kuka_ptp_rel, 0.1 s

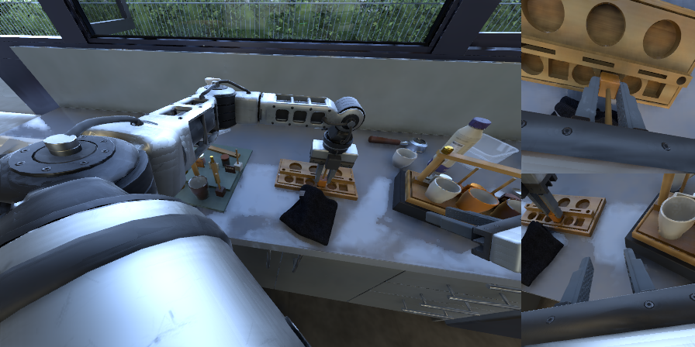R joints 101 46 -118 108 -85 14 -4, 502 -53 123, 40 71 -58, 87 -49 0, 41. L joints 78 42 -83 91 -100 88 84, 488 203 47, 1 0 -100, 58 -82 0, 23. Torso joints 412. Base. Head 48 45. Camera 95 60 437, 48 52 -71, 74 -67 0

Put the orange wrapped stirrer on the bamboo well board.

R: PTP_REL {A1 -0.04, A2 0.01, A3 0.03, A4 -0.03, A5 0.08, A6 0.01, A7 -0.11}
L: PTP_REL {A1 -0.27, A2 -0.09, A3 -0.11, A4 -0.16, A5 -0.21, A6 -0.29, A7 -0.05}
L: GRIP(11.4)
